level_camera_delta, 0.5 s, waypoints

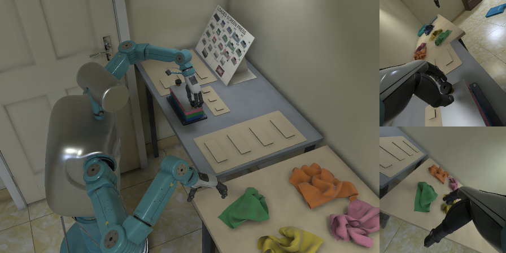R 33 1124 855, 0 100 0, 98 0 20, 96, tips 15 -12 123, 21 106 124, 4 106 125. L -8 1207 1476, -1 100 1, -58 -1 81, 40, tips 15 -19 124, 24 -74 125, 7 -74 126. Base. Camera 1318, -2 68 73, 100 2 0

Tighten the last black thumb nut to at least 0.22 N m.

R500501500 L500500500500393499501t500500500i500500500m500500500 B500500500
